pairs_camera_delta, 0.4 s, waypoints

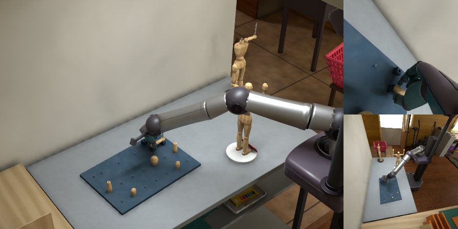R -82 123 2249, 26 65 72, -54 -52 66, 10, tips 15 29 124, 16 64 125, 7 44 74, -10 40 66, -21 39 59. Base. Camera 1517, 0 -79 -61

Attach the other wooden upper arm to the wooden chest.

position x=+0 y=+0 z=+0 grip=-10 thumb thumb_x=+0 thumb_y=+5 thumb_z=-1 index index_x=+0 index_y=-6 index_z=-1 middle middle_x=+0 middle_y=+0 middle_z=-1 ring ring_x=+0 ring_y=+0 ring_z=+0 little little_x=+0 little_y=+0 little_z=+0 | base forward=+0 left=+0 turn_left=+0.0
